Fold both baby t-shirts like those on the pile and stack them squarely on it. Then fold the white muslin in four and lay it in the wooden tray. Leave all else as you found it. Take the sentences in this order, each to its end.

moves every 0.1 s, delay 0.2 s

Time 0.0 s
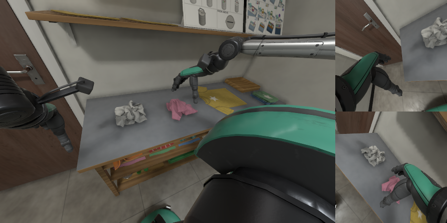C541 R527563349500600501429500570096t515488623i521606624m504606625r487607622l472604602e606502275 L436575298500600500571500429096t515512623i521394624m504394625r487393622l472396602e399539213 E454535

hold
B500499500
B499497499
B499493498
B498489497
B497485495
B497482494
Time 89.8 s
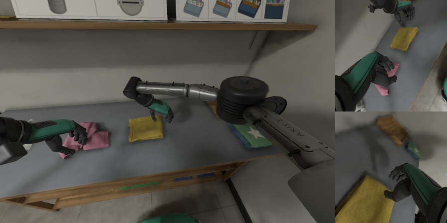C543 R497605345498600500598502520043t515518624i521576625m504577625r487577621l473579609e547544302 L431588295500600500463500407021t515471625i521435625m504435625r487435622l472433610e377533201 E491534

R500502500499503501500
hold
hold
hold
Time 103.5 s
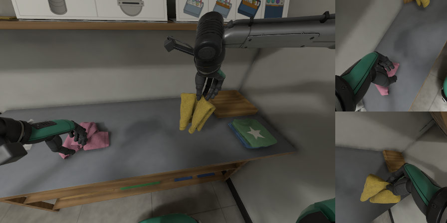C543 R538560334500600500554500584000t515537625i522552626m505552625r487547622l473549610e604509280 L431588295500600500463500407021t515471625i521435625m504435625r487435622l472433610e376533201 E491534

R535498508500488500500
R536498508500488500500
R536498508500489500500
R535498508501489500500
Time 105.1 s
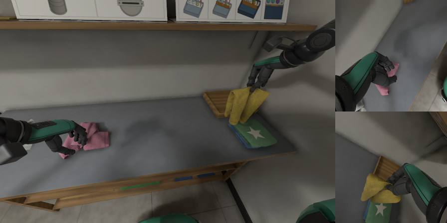C543 R592559347499600500501500600000t515537625i522552626m505552625r487547622l473549610e629534249 L430588295500600500463500407021t515471625i521435625m504435625r487435622l472433610e376533201 E491534

R521500507500495500500
R520499507501495500500
R520499507500495499500
R519499506500496499500
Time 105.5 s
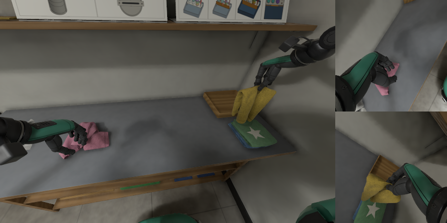C543 R601559350499600501492499600000t515537625i522552626m505552625r487547622l473549610e629535249 L431588295500600500463500407021t515471625i521435625m504435625r487435622l472433610e376533201 E491534

R517499506500496500500
R515500506
R512500505500498500500
R508499503
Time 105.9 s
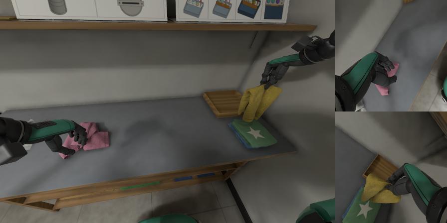C543 R609559353500600500487500599000t515537625i522552626m505552625r487547622l473549610e628534250 L430588295500600500463500407021t515471625i521435625m504435625r487435622l472433610e376533201 E491534

R505499502
R503499501500499500500
hold
hold
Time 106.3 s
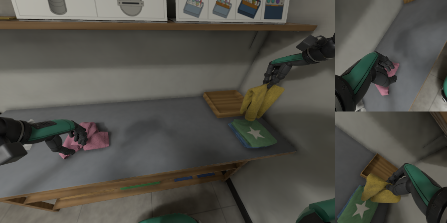C543 R612559354500600500485500599000t515537625i522552626m505552625r487547622l473549610e628534250 L430588295500600500463500407021t515471625i521435625m504435625r487435622l472433610e376533201 E491534

hold
hold
hold
hold
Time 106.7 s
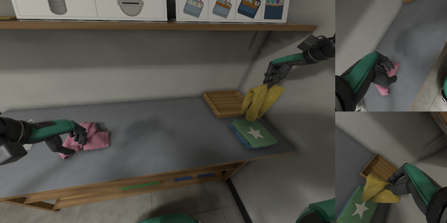C543 R612559354500600500485500599000t515537625i522552626m505552625r487547622l473549610e628534250 L430588295500600500463500407021t515471625i521435625m504435625r487435622l472433610e376533201 E491534

hold
hold
hold
hold
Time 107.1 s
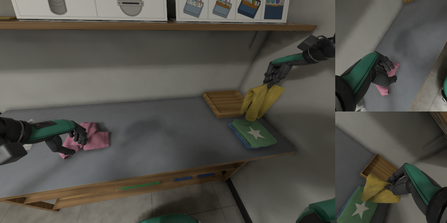C543 R612559354500600500485500599000t515537625i522552626m505552625r487547622l473549610e628534250 L430588295500600500463500407021t515471625i521435625m504435625r487435622l472433610e376533201 E491534

hold
hold
hold
hold
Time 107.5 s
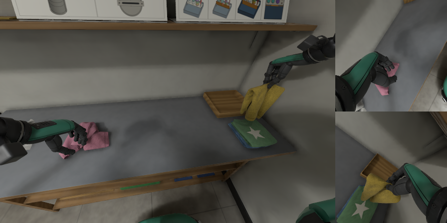C543 R612559354500600500485500599000t515537625i522552626m505552625r487547622l473549610e628534250 L431588295500600500463500407021t515471625i521435625m504435625r487435622l472433610e376533201 E491534

hold
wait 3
R499500500
R498500500 B499499500
R497500501 B499498500
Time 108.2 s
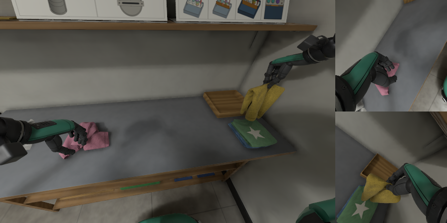C543 R612559354500600500485500599000t515537625i522552626m505552625r487547622l473549610e628534250 L430588295500600500463500407021t515471625i521435625m504435625r487435622l472433610e376533201 E491534

R497499501 B498496500
R495499502 B497495500
R494500502 B496493500
R493500502 B496492500
